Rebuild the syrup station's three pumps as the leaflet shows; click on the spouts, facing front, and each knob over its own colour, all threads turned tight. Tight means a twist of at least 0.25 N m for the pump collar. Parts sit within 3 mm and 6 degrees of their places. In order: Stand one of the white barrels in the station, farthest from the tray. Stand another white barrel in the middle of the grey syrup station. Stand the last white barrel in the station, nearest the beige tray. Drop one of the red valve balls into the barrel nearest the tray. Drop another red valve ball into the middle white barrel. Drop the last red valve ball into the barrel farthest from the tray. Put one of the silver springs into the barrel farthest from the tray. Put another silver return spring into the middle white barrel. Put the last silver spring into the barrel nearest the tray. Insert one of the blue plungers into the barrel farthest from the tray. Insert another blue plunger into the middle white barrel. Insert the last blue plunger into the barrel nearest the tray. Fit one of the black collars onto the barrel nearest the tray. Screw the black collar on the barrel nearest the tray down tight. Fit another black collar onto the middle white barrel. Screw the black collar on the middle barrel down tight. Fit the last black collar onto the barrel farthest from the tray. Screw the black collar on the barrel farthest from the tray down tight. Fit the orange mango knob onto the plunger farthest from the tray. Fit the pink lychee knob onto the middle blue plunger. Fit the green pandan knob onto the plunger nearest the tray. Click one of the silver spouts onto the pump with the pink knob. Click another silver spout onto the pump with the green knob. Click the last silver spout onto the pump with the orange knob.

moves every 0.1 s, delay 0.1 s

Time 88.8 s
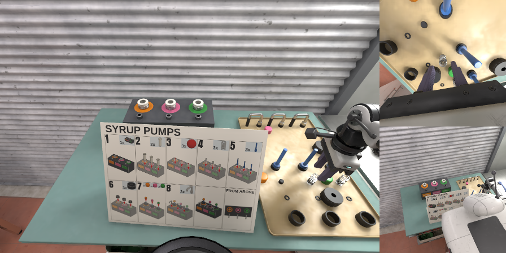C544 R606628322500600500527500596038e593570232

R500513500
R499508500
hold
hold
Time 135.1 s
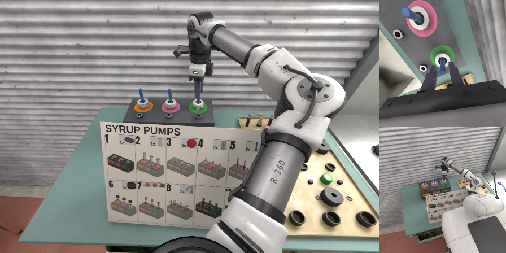C544 R511597387500600500527500596028e555550309

R506473499
R517476496
R530491492500499500540
R542506490
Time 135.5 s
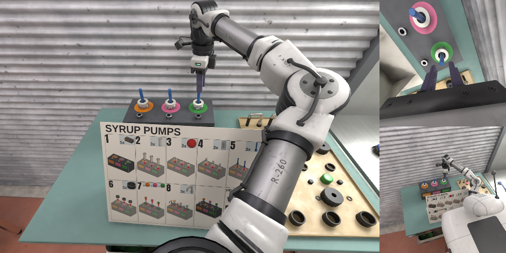C544 R514589386500600500527500596028e555546307

R549515489500498500500
R552520488
R553520488500498500500
R553520488
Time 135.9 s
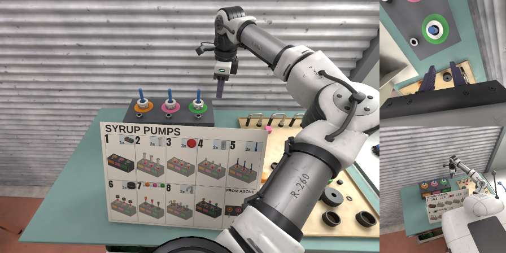C544 R533594382500600500525500597041e566549299

R552520488500498500500
R552520487
R552520487500499500500
R553520488500499500500
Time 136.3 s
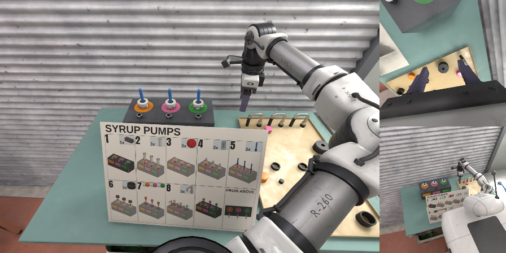C544 R554602377500600500522500597068e575554289

R553520488500498500500
R552520488
R552520488500499500500
R552519488500499500500
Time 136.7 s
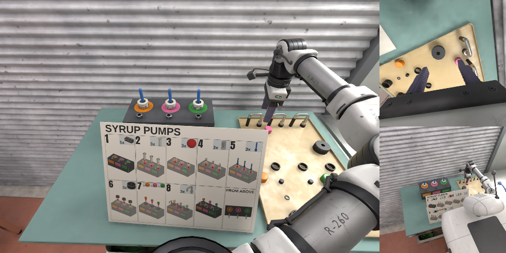C544 R576610372500600500520500598068e582560282

R552520488500498499500
R552520488500498499500
R552520488
R553520487500499500500
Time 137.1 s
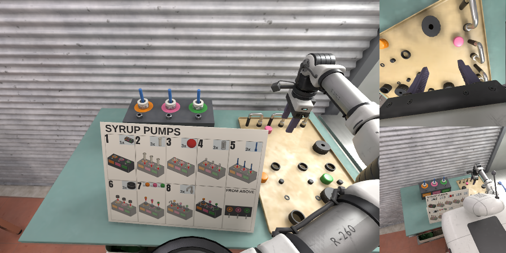C544 R597618367500600500518500598068e585565277

R552520487500498500500
R552520488
R551519489500499499500
R544517490500499499500
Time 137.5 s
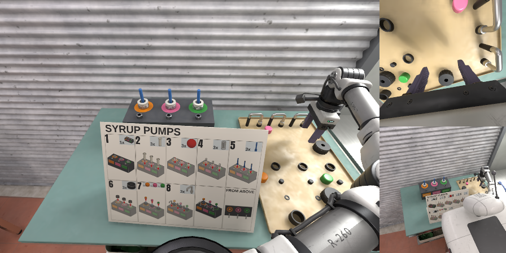C544 R619627362499600500516500599068e585570278

R535513492
R520507496501499500500
R507502499
hold
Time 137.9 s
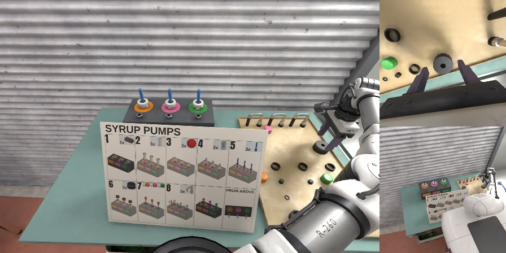C544 R633632358499600500515500599068e583574283

hold
R502509500
R503518499
R502522499
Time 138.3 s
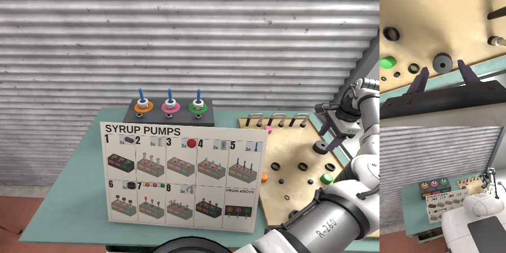C544 R634633358500600501514499599068e584575283

R501518500
R500511500
hold
hold
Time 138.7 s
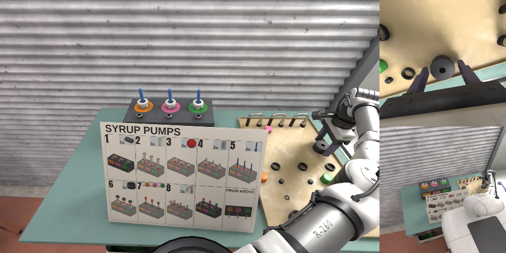C544 R634640358500600501514500599068e584578283

R500500500500500500460
R500500500500500500460
R500501500500500500460
R500501500500500500460
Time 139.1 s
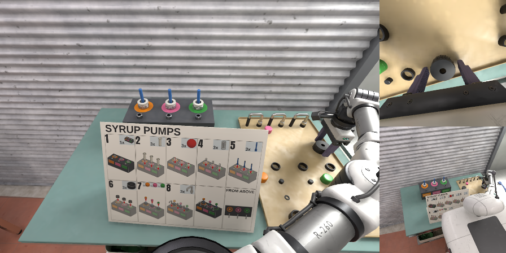C544 R634641358500600501514500599060e584579283

R500500500500500500490
R500500500500500500490
R500500500500500500490
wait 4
R496484501500499500500
R490469502500498500500
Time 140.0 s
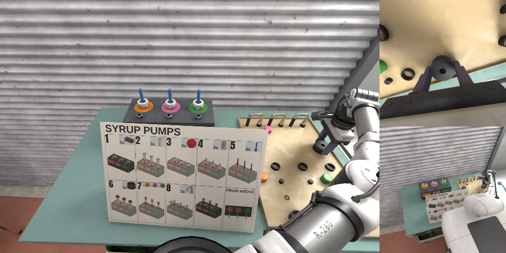C544 R634640358500600500514500599051e584579283

R476463506500494499500
R462468508499491500500
R452474511499488500500
R449477512500487500500
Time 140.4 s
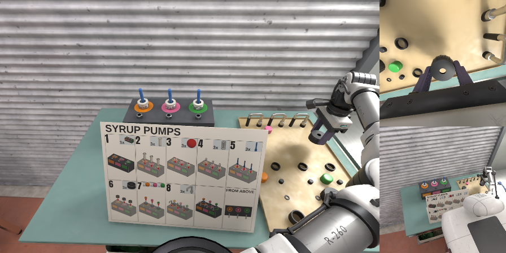C544 R623627361500600500505500600051e585571279

R447478513500487500500
R447478512500488501500
R447479513500487501500
R447479512500487501500
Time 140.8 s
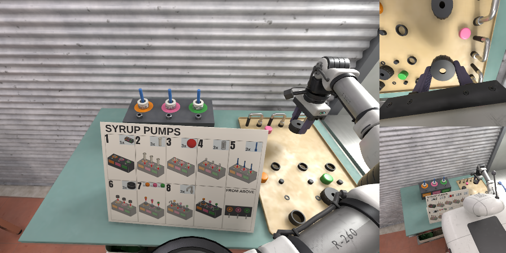C544 R601618366501600501487500599051e585565276

R447479512499487500500
R447479512500487500500
R447479513500487500500
R448478513500487501500
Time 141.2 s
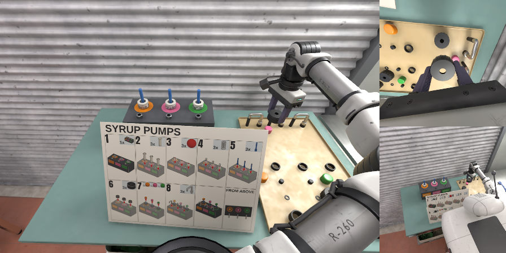C544 R580609371501600501468500595051e583560280

R448478513500487501500
R448479512500488500500
R448479512500488500500
R448479512500487500500
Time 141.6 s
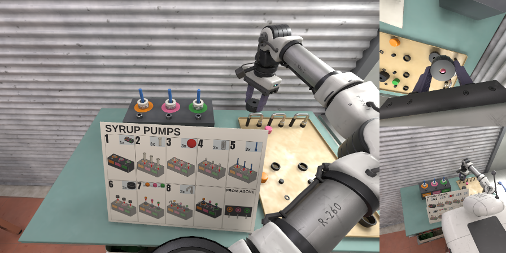C544 R558600376501600500452500588051e578556287

R447478512500487500500
R447479512500487500500
R448479513500487500500
R448479512500487500500
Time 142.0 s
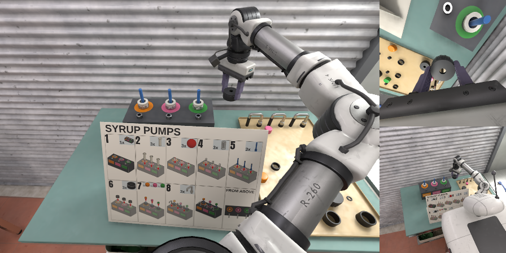C544 R536591381500600501437500577051e569551296

R448479512500488500500
R450481512500488501500
R461494509500490501500
R473509507500493500500
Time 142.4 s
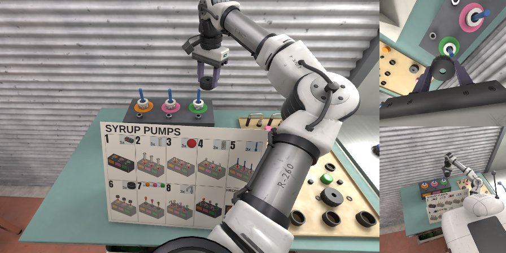C544 R516583386500600500424500565051e557548306

R487524504
R495530502
R500522500
hold
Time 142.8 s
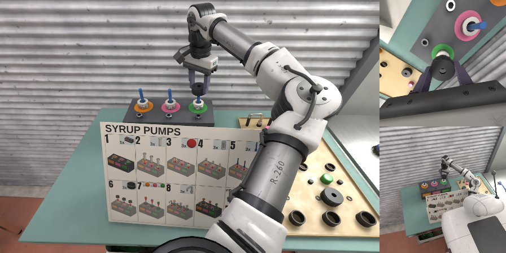C544 R511593387500600500422500562051e555551310

hold
hold
hold
R500507500
R500514500
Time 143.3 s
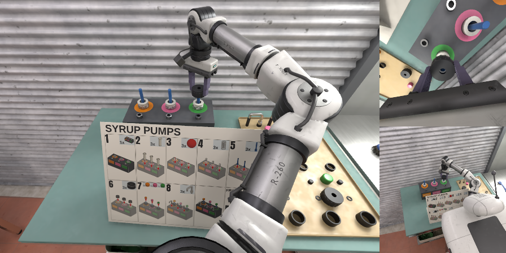C544 R511593387500600500422500562051e555552310

R500519500
R500519500
R500517500
R500513500
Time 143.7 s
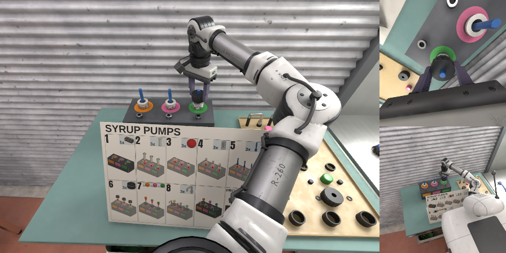C544 R511600387500600500422500562051e557555310

R500507500
hold
hold
hold
R500504500
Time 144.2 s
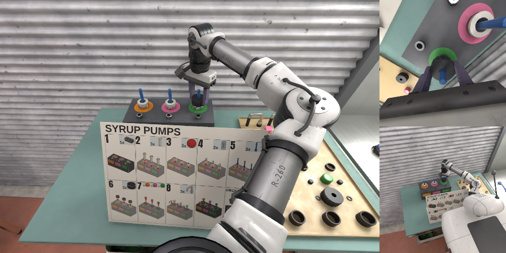C544 R511604387500600500422500562051e558557310

R499508500
R500507500
hold
hold
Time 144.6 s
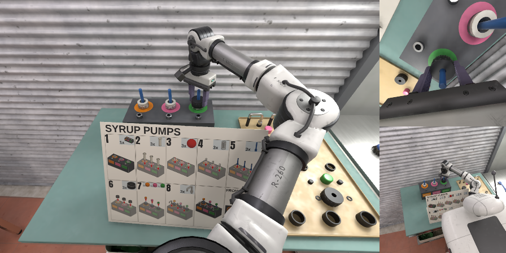C544 R510606387500600500422500562051e558558310

R500500500500521500500e499493499
R500500500500543500500
R500500500500554500500
R500500500500555500500
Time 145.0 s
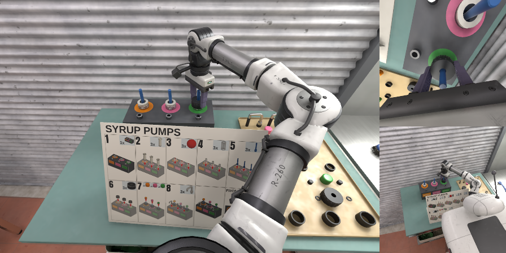C544 R511606387500600500450500587051e558556310

R500500500500555500500
R500500500500555500500
R500500500500554500500
R500500500500554500500
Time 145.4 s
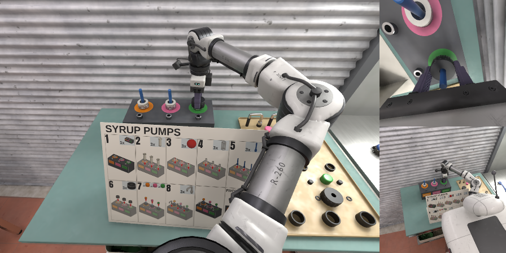C544 R511606387500600500525500597051e557553309

R500500500500555500500
R500500500500555500500
R500500500501555500500e500500500
R500500500501555500500
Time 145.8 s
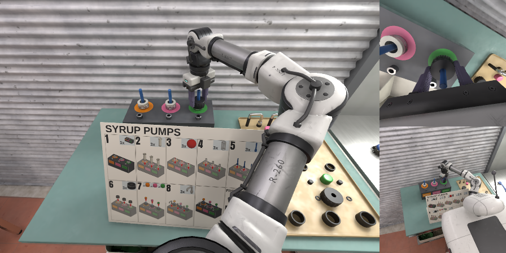C544 R511606387501600500586500552051e556549308

R500500500500555501500
R500500500501555500500e500499500
R500500500501555501500e502505502
R500500500501555501500
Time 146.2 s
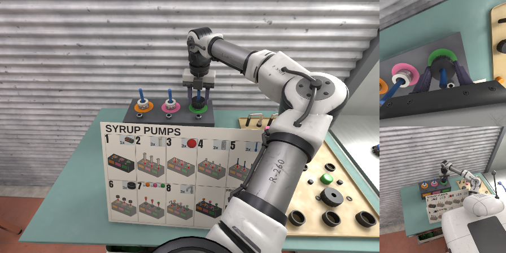C544 R511606387501600500597499476051e556549308

R500500500500555501500e499496499
R500500500501555501500e501502501
R500500500501555501500
R500500500501554501500
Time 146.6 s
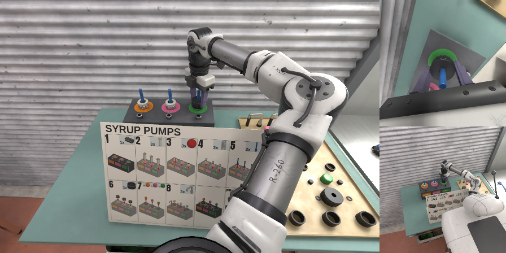C544 R511606387501600500553500415051e556549308

R500500500501554501500e501502501
R500500500501555501500e503506501
R500500500501555501500
R500500500501552500500
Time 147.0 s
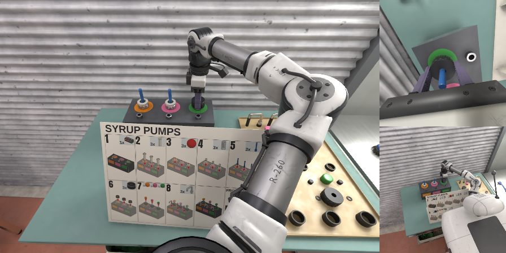C544 R510606386500600500478500402051e556549308

R500500500501534500500
hold
hold
hold
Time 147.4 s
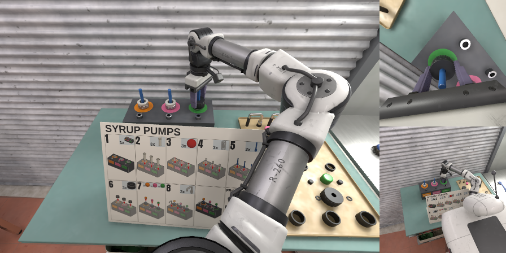C544 R511606387499600500443500418051e555547307

R500500500500500499510
hold
hold
hold
hold
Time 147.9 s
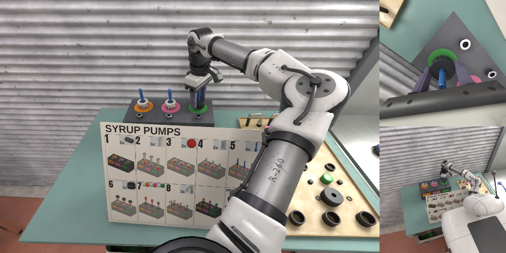C544 R511607387500600500443500418060e555547308

hold
R500500500500488500500
R500500500500466500500
R500500501500449500500
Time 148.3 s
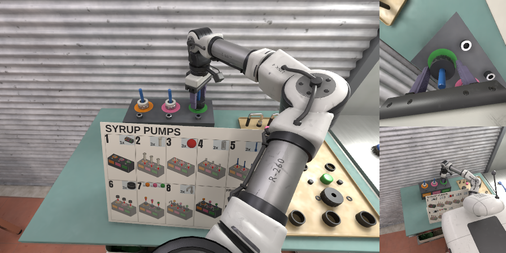C544 R510606387500600500452500412061e555547308

R500500501500443500500
R500500500500442500500
R500500499500442500500
R500500500500441500500
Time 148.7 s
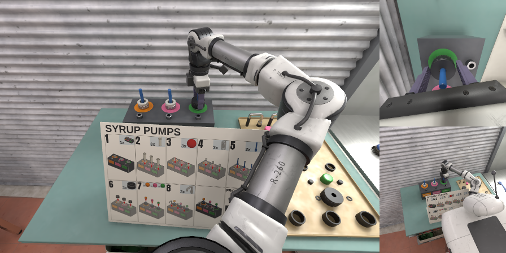C544 R510606387500600500530500405061e556551309

R500500500500441500500
R500501500500442500500
R500500500500442499500
R500500500500442500500
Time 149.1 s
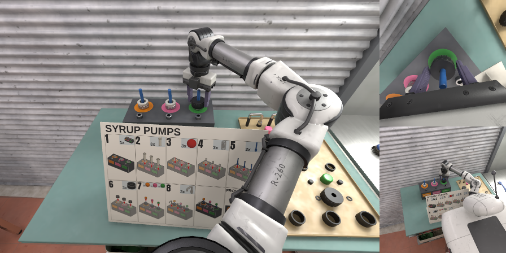C544 R511607387500600500591500458061e557555309

R500500500500442500500
R501500500500442500500
R500500500500442500500
R500500500500442500500
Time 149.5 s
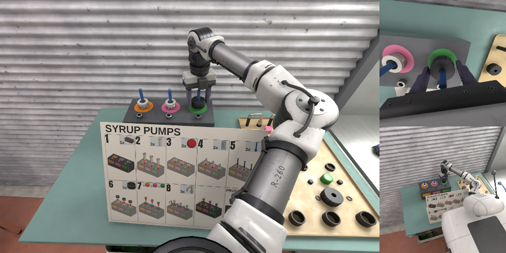C544 R511607387500600500593500538061e558558310

R500500500500441500500
R500501500500441500500
R500500500500442500500
R500500500500442500500
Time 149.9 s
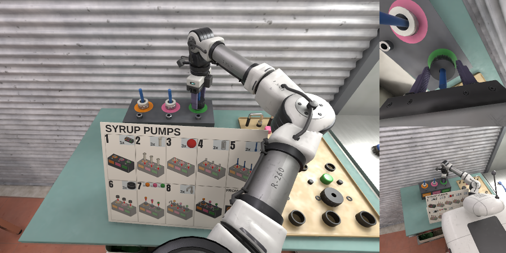C544 R510607387500600500535500594061e558561311

R500500500500442500500
R500500500500442500500
R500500500500442500500
R500500500500442500500
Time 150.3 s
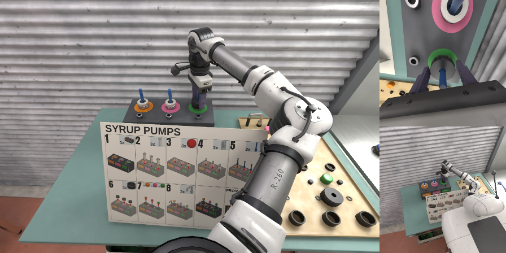C544 R511606387500600500455500589061e558563311

R500500500500442500500
R500500500500454499500
R500500500500476499500
R500500500500493500500
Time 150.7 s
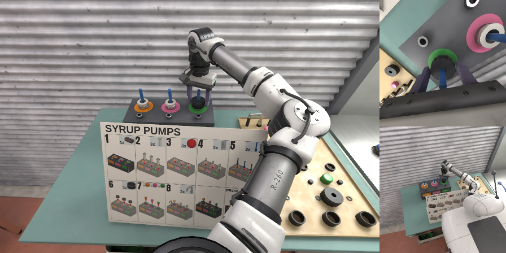C544 R510607387500600500408500538061e558564311

hold
R500500500500500500460
R500500500500500500460
R500500500500500500460
hold
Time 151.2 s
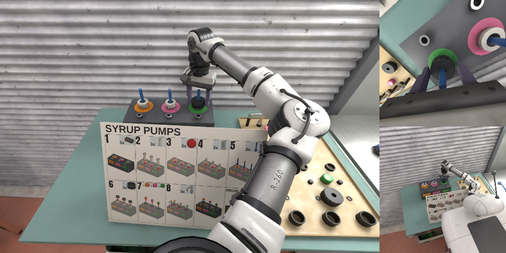C544 R510606387500600500407500536061e558565311

R500500500500500500460
R500500500500500500490
R500500500500513500490
R500500500500535500490
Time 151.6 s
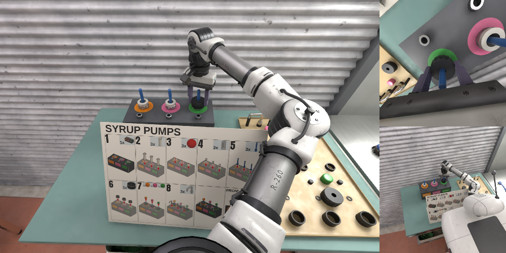C544 R510606387500600500407500536052e558565311

R500500500500552500500
R500500500500558500500e499499501
R500500500500559500500
R500500500500559501500
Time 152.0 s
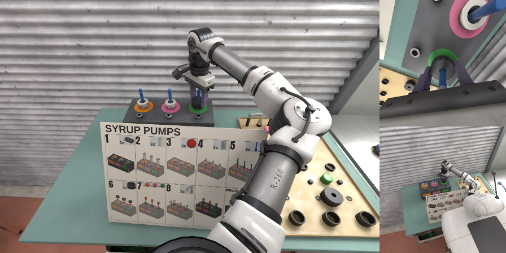C544 R510607387500600500445500584051e558564311

R500500500500559501500
R500500500500559500500
R500500500500559500500
R500500500501559500500
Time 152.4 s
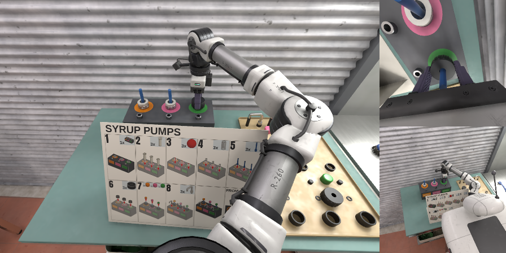C544 R511607387500600500525500597051e558562311

R500500501501559500500
R500500501501559500500
R500500501501559500500
R500500501501559500500
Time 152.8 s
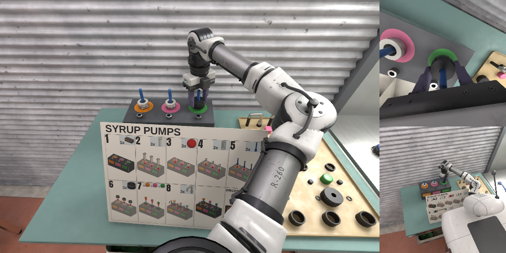C544 R510607387500600500589500546051e558559310

R500500501501559500500
R500500501501559500500
R500500501501559500500
R500500501501559500500
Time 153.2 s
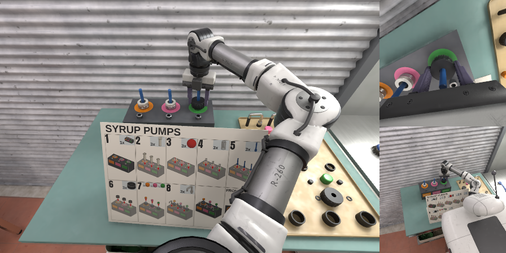C544 R510607387500600500594500465051e558556310

R500500501501559500500e499494499
R500500501501559500500
R500500501501558500500
R500501501500559500500
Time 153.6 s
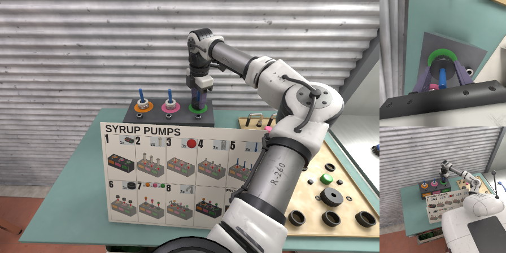C544 R510607387500600500537500407051e557553309

R500501500500559500500
R500501500501559500500
R500500500500546500500
R500500500500524500500
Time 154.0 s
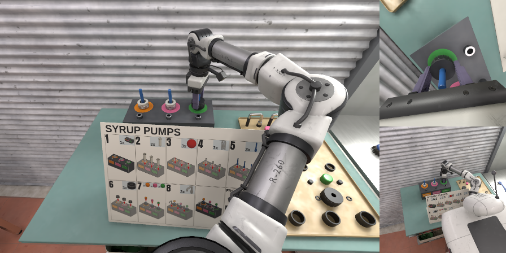C544 R510607387500600500456500410051e556549308

hold
R500500500500501500500
hold
hold
R500500500500500500510
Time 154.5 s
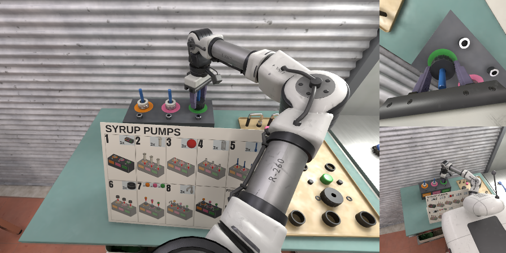C544 R511607387500600500438500421051e555548308

R500500500500500500509
hold
hold
R500500500500488500500
